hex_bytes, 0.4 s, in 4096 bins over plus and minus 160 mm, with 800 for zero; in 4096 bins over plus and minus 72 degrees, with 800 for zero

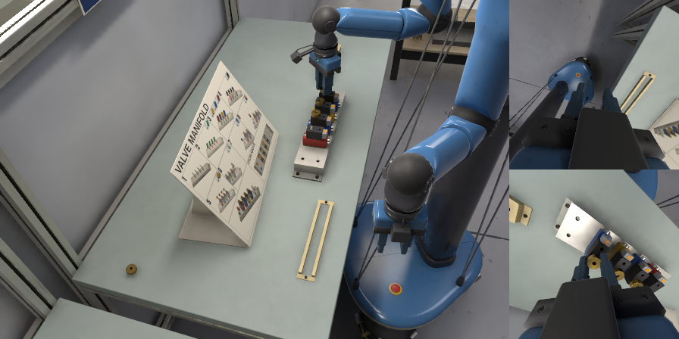R 138 840 1099, 0 100 0, 46 0 -89, 24. L 217 813 513, 0 100 0, -99 0 13, 36. Base. Camera 953, -6 73 68, 100 9 0

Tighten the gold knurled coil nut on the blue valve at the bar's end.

8008008008008008009498008008008008008009E2800800800
